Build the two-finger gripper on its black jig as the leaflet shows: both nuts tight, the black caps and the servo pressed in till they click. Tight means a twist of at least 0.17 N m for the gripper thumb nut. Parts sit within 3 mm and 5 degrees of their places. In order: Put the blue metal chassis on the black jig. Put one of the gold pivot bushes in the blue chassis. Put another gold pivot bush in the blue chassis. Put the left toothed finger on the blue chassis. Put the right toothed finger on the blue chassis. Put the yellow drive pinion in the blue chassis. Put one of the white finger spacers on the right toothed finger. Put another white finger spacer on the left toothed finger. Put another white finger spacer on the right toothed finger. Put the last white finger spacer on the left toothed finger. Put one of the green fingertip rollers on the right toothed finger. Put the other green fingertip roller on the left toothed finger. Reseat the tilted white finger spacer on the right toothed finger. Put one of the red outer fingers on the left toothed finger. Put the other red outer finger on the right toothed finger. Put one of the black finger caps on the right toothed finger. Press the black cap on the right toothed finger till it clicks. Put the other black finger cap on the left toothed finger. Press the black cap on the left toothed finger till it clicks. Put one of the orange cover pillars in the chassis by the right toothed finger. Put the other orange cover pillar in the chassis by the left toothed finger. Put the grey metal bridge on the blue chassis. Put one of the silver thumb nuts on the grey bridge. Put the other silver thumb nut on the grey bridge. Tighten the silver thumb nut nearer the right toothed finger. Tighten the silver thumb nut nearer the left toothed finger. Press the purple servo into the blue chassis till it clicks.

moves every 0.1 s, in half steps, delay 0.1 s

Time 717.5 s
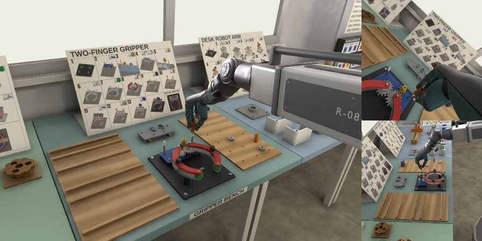C528 R516602432497600501432498573003t515540622i524561623m506553622r492530568l483531561e549549392

R500510502i499497500
R500510502t501503499m500502501
R500510502
R500512502l501501501
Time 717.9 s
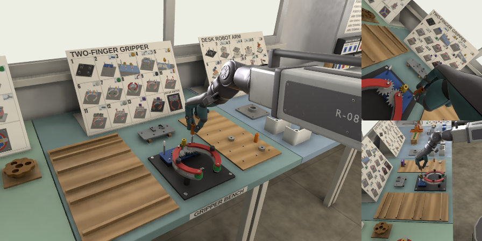C528 R516604432497600501432498573003t515539622i523561623m506553622r492530568l483531561e549551392

R500512502r499500500l501501502
R500512500
R500512500
R500510502
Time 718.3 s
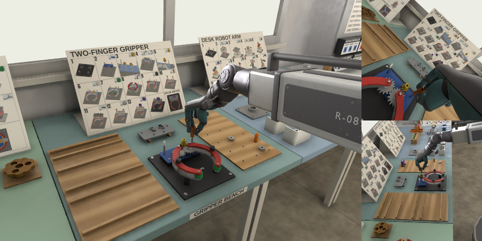C528 R516607432497600500432498573003t515539622i523561623m506554623r492530569l483531562e549553392

R500510502
R502510502
R500512502
R500512502
